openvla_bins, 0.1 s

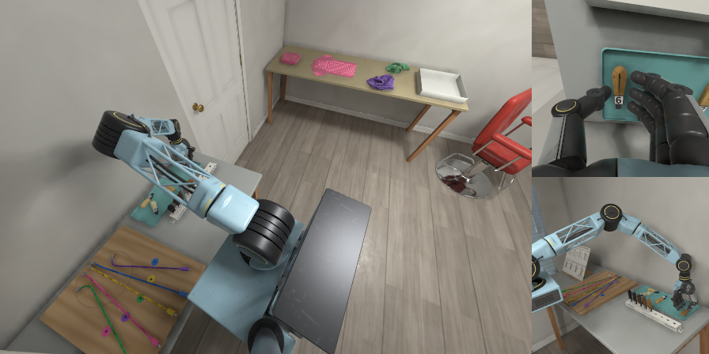R -508 -103 1210, 0 58 82, -34 77 -55, 28, tips 0 -27 176, 30 24 178, 0 24 178, -30 24 178. Base. Camera 968, 0 -57 -82

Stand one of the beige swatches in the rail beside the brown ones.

128 130 130 128 127 127 45 128 128 128 128 128 128 128 128 128 128 128 128 128 128 128
